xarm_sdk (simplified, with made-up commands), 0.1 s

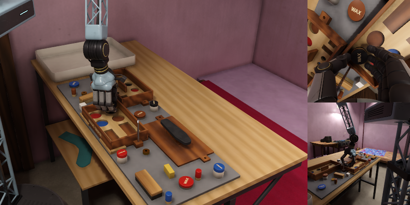R 438 294 73, 11 18 -98, -12 -97 -19, 47, tips 0 -35 176, 30 31 178, 0 35 178, -30 30 177. Camera 889 -1025 891, -16 85 -51, 98 20 2
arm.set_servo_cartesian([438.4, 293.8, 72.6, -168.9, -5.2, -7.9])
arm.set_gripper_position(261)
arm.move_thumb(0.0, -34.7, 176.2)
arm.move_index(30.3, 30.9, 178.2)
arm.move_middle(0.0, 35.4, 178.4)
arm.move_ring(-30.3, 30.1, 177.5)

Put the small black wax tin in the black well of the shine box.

arm.set_servo_cartesian([436.3, 294.7, 70.4, -168.9, -5.2, -8.0])
arm.set_gripper_position(177)
arm.move_thumb(0.0, -32.4, 175.7)
arm.move_index(30.3, 30.3, 177.7)
arm.move_middle(0.0, 29.9, 177.6)
arm.move_ring(-30.3, 30.4, 177.6)
